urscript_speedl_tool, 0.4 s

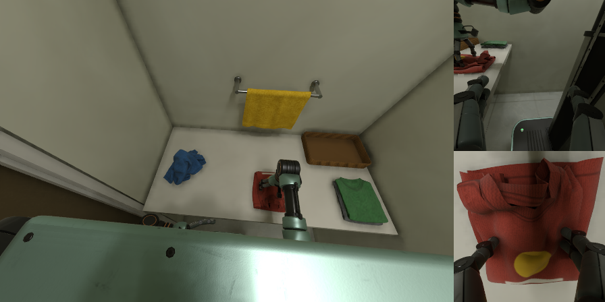R 238 765 264, 0 100 0, -99 0 13, 100, tips 0 -59 145, 12 58 147, -12 58 146. L -80 707 27, 95 22 -20, -21 0 -98, 126, tips 0 74 146, 12 -73 147, -12 -73 147. Base. Head 5 57. Camera 790, 0 84 54, 100 0 0

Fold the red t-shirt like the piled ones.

speedl(in_tool([0.009, -0.008, 0.000, 0.00, 0.02, 0.39]), a=5) # right
rq_move(51) # right
set_thumb([0.000, -0.003, 0.000]) # right
set_index([0.000, 0.000, 0.000]) # right
set_middle([0.000, 0.000, 0.000]) # right
speedl(in_tool([0.000, 0.000, 0.000, 0.00, 0.00, 0.00]), a=5) # left
rq_move(0) # left
set_thumb([0.000, 0.000, 0.000]) # left
set_index([0.000, 0.000, 0.000]) # left
set_middle([0.000, 0.000, 0.000]) # left
set_base([0.000, 0.000, 0.000])
set_head([0.00, 0.00])
